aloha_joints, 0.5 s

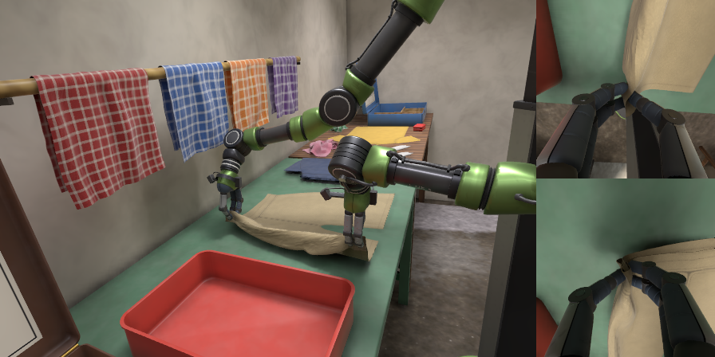R joints 29 31 48 44 -75 86, 621 -433 64, 6 2 -100, -59 -80 -6, 1, tips 0 -7 145, 12 11 146, -12 11 146. L joints -43 1 96 40 -89 98, 330 -109 98, 3 -3 -100, -59 -80 0, 0, tips 0 9 145, 12 -5 147, -12 -4 146. Torso joints 728. Base. Camera 608 556 521, -11 -94 -33, -98 15 -10
[-0.753, 0.016, 1.683, 0.692, -1.562, 1.716, 0.00, 0.000, 0.009, 0.145, 0.012, -0.005, 0.147, -0.012, -0.004, 0.146, 0.515, 0.544, 0.830, 0.773, -1.316, 1.496, 0.01, 0.000, -0.007, 0.145, 0.012, 0.011, 0.146, -0.012, 0.011, 0.146, 0.728, 0.000, 0.000, 0.000]

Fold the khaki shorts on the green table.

[-0.880, 0.029, 1.755, 0.660, -1.531, 1.849, 0.00, 0.000, -0.020, 0.127, 0.012, 0.019, 0.133, -0.012, 0.020, 0.132, 0.540, 0.508, 0.890, 0.822, -1.325, 1.468, 0.00, 0.000, 0.021, 0.126, 0.012, -0.012, 0.135, -0.012, -0.013, 0.134, 0.728, 0.000, 0.000, 0.000]
